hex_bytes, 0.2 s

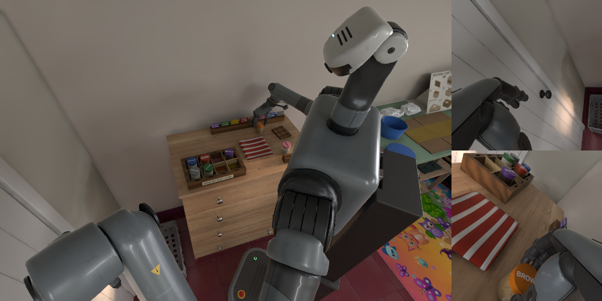R 223 863 1057, -1 100 -1, -95 -1 -31, 43, tips 17 15 124, 26 75 125, 6 75 125, -13 40 67. L -245 463 140, 0 100 0, 89 0 -45, 96, tips 17 13 122, 29 -106 123, 6 -107 125, -18 -107 121. Base. Camera 920, 2 72 70, 100 -2 0

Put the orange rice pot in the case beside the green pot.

800800800800800800B448007FC8017FD81580180081A803800800800800800800800800800000800800800800800800800800800800800800800800800
